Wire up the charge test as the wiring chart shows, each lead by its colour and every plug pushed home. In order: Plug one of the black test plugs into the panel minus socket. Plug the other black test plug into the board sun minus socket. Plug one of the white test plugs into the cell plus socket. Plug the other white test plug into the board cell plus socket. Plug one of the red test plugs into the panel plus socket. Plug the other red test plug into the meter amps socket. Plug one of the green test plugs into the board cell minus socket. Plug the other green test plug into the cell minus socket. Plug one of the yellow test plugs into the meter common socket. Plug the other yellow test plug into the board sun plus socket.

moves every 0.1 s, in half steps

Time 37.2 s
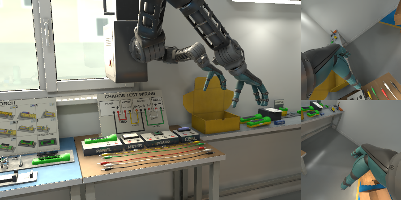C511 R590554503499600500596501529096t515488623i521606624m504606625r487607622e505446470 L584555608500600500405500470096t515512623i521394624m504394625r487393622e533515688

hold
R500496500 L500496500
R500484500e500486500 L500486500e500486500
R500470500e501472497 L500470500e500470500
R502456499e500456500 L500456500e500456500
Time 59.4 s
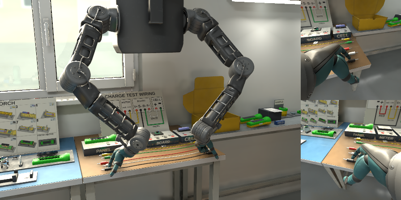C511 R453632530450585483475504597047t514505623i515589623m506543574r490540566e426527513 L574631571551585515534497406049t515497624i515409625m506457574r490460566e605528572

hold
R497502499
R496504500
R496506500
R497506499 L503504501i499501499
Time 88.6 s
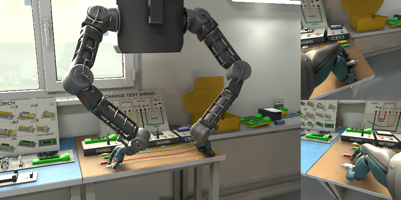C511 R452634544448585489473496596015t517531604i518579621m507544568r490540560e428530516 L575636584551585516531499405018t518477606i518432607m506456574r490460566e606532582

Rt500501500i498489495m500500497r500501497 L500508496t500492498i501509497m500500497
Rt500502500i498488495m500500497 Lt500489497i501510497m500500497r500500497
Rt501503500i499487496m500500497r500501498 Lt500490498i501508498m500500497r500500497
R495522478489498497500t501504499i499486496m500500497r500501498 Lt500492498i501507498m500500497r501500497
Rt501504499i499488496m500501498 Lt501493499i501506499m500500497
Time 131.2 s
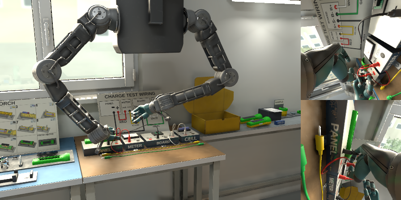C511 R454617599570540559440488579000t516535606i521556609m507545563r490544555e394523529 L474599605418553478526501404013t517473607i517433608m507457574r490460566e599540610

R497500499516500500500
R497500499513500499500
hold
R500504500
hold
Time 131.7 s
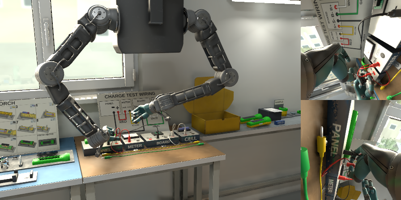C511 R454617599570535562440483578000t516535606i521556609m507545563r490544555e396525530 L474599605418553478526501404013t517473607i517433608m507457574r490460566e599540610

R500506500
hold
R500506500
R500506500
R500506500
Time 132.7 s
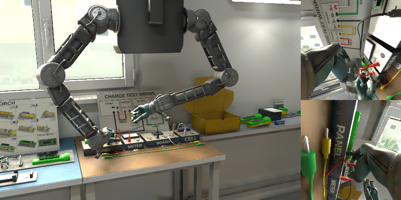C511 R454619599570535562440483578000t515535606i519556608m507545563r490544556e397526531 L474599605418553478526500404013t517473607i517433608m507457574r490460566e599540610

Rt505518490i503482488
Rt505520488i504481487
R502504499501500502500
R503510498505500504500
R503514498508498507500
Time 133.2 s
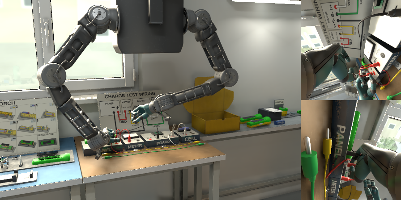C511 R454620599569535563440479577000t514536606i519555608m507545563r490544556e398527531 L473599605418553478526501404013t517473607i517433608m507457574r490460566e599540610

R504516495508498507500
R504512495507498508500
R504512495504500511500e518508492
R505512497497500511500
R503512498488500507500
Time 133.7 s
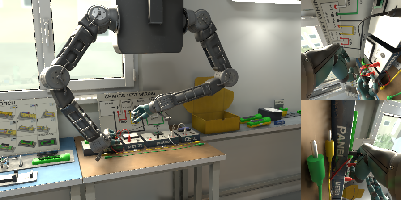C511 R454622599565540565441472576000t512537605i519556608m507545563r490544556e401529530 L473599605418553478526500404013t517473607i517433608m507457574r490460566e599540610

R502512499485500497500
R500512500489500488500
R499512498498500488500
R498514497504498491500
R500514496505498497500
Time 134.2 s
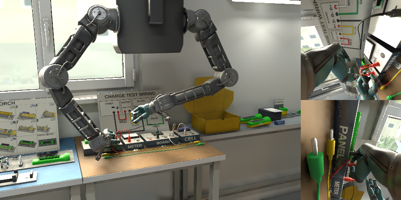C511 R454622599567537564439478576000t512537605i519556608m507545563r490544556e400528530 L474599605418553478526501404013t517473607i517433608m507457574r490460566e599540610

R503514496501500506500
R503514496498500508500
R503514496497500504500
hold
hold
R504512495499498507500
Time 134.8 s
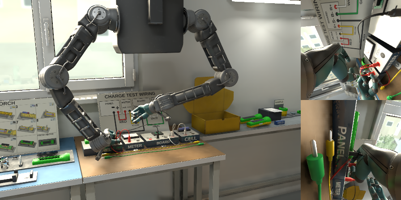C511 R454622599565540564440475576000t511537605i519556608m507545563r490544556e401528530 L473599605418553478526501404013t517473607i517433608m507457574r490460566e599540610

R503512494502498512500
R503514494505498509500
R503514494506498506500
R503510494505498509500
R504508495500498512500
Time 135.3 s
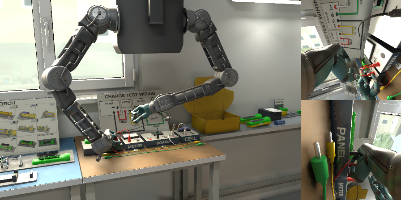C511 R454623599561543567442468574000t512537605i519555608m507545563r490544556e403530529 L473599605418553478526501404013t517473607i517433608m507457574r490460566e599540610

R505508497491500509500
R506508499484500504500
R504508500482500496500
R502510499486500487500
R500510500496500484500
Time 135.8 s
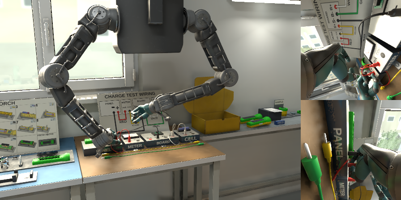C511 R454623599560550562442474577000t512537605i519556608m507545563r490544556e401527528 L473598605418553478526501404013t517473607i517433608m507457574r490460566e599540610

R499510498506498485500
R500510496512498493500
R502510495513498502500
R502510495502498508500
R503510496494500510500
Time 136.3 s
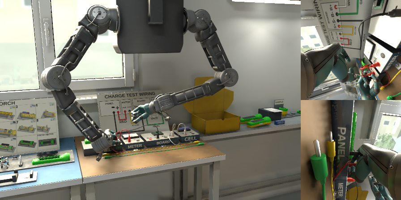C511 R454623599561544566440470575000t512537605i519556608m507545563r490544556e403529529 L474599605418553478526501404013t517473607i517433608m507457574r490460566e599540610

R503510496492500507500
hold
hold
R503510496t508518490
Rt508512494i503488492m500499502r500499502
R504508495t506501499i500500497m499499506r500497506
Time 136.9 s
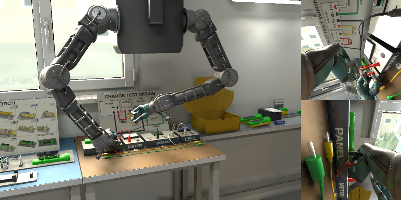C511 R454623599559548565441471575000t512537605i519556608m507544564r490543557e402528528 L473599605418553478526501404013t517473607i517433608m507457574r490460566e599540610

R503506494t505493502i499510500m500498508r500499507 L503500498
R493496488499500498500t505492501i499510500m500500506r500498507 L511500496502500495500
R481480483496500497500t504491502i499509501m500500504r500499506 L523500492503500489500t499506500i499494500
R473464476489500492500t501496501i499503501m499501506 L535500489503500485500t498514505i497483507
R471450468481500490500r500500501 L547502485505500481500t499517513i498478517
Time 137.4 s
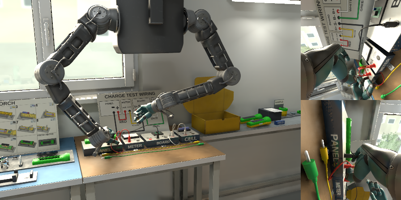C511 R450619595561550562441477577014t518527607i517568608m506544575r490540567e397524526 L480599604423560479527500404028t516482610i515421614m507457574r490460566e602539610

R475446464476500495500i500499500m500500502 L559502483509500475500t500517516
R486452462476502506500m500500499 L569502480508500470500t502511511
R499464462477504520500i501498499 L575502479509500467500t500505504
R508474466481506527500t499494499i499505499m500500499e493462474 L577504478509498467500t499501501
R512480468483506530500t498486505i498516507e503472473 L575504479509498467500
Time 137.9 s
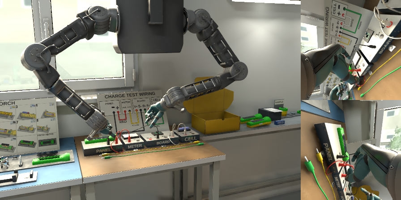C511 R449609585555569548445487582018t517524607i517570608m506544575r490540566e387508521 L499600599442580484528501404048t516496624i515410625m507457574r490460566e610533608

R512482468484506532500t498483513i497522517e506480478 L574502477509500467500t499501500
R510482469485506534500t499483516i499516515e502486487 L573502475509500467500
R509484467483506535500t502489511e501492493 L572504478509500467500
R511484466482506533500t501496504 L573506480509500467500
R512484468482506533500t499500501 L573506480509500467500
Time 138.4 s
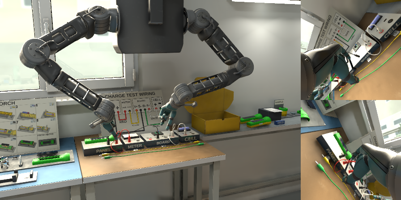C511 R451605575533589532454486587047t517504624i515590625m506544575r490540566e388504517 L519601594468594492528501404048t515497624i515410625m507457574r490460566e616528605

R512484468484506532500t499499500 L569510484509500467500
R510486469485506534500t499499500 L562514493509500467500
R509498475483506535500 L555520504509498467500
R508512482482504533500 L553524509509498467500
R507522487484506532500 L552528512511500466500
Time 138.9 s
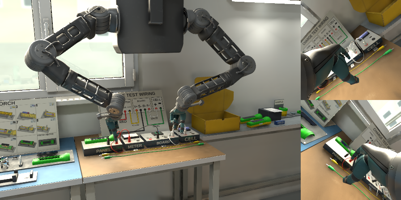C511 R452605568509598517461487591048t515504624i515590625m506544575r490540566e396507512 L535605593493600499530501405048t515497624i515410625m507457574r490460566e618527602

R505526488484506532500 L552528510509500467500
R503530489482506533500 L551526508509500467500
R506530490482506533500 L552526512509500467500
R504530491485506534500 L552528512509500467500
R503530489485506534500 L552528510509498467500
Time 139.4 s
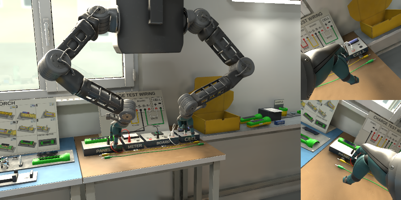C511 R452612565480598502470492595048t515504624i515590625m506544575r490540566e409515509 L550612597523597508530501405048t515497624i515410625m507457574r490460566e615529600

R503530489482506533500 L552528510509498467500
R505530488481504531500 L552528510510500469500
R506530490483504530500 L545528511509500472500
R505530493486506528500 L538530511507500476500
R502536499490504519500 L523534512503500485500
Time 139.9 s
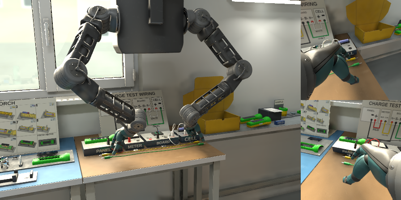C511 R452620561453588489476499597048t515504624i515590625m506544575r490540566e423524510 L563619600547587516531501405048t515497624i515410625m507457574r490460566e612531598

R497542506494502510500 L509536511501500493500
R496538509 L500530512
R497526506498500501500 L497522506
R499516503 L497514504500500500500
R499510503500500500500 L498510501
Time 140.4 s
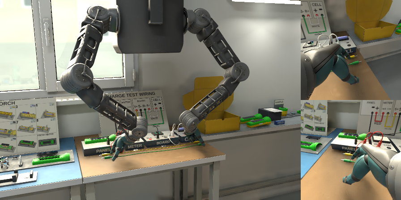C511 R452628563449585487476501597048t515504624i515590625m506544575r490540566e428529514 L564626602550585517531500405048t515497624i515410625m507457574r490460566e609534598

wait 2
L500500500
R500502500
hold
R500500500
Rt500500499i500498496 L503500501
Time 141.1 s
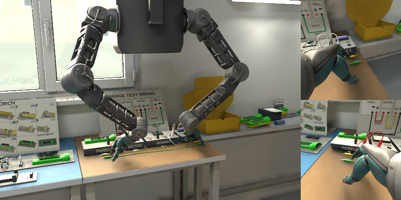C511 R452629563449585487476501597048t515504624i515590625m506544575r490540566e428529514 L564627602550585517531500405048t515497624i515410625m507457574r490460566e608534598

R494502501500498500500t500503498i500498499 L510502506
R486506503498494501500t500506500i500495501m500500499r500500499 L519506510497498499500
R481512506497494499500t500500499i500500499m500500499 L520512512
R482514505497494499500t500502501i500497499 L517518509
R488516502t500506501i500493499m500500498r500500498e508502502 L509520504
